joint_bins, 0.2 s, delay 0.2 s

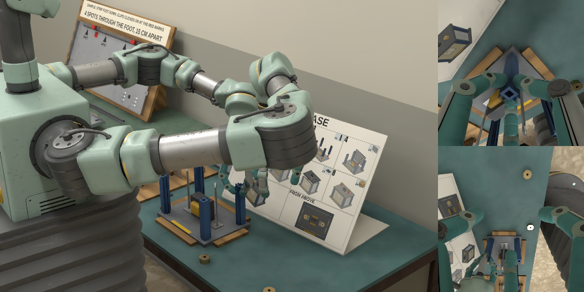R joints 106 47 -97 111 -114 110 52, 457 -228 247, 1 1 -100, -91 41 0, 78, tips 0 -47 147, 41 23 147, -40 23 147. L joints 91 7 -101 79 -118 98 -56, 523 -7 111, -1 5 -100, -14 -99 -5, 12, tips 0 12 145, 12 -7 145, -14 -8 145. Torso joints 378. Base. Camera -308 -1259 909, 48 78 -41, 84 -53 -3

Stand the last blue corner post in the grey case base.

128 128 128 128 128 128 128 140 128 128 128 128 128 128 128 128 128 135 129 130 131 132 133 128 38 128 130 128 131 126 128 126 126 128 128 128 128 128
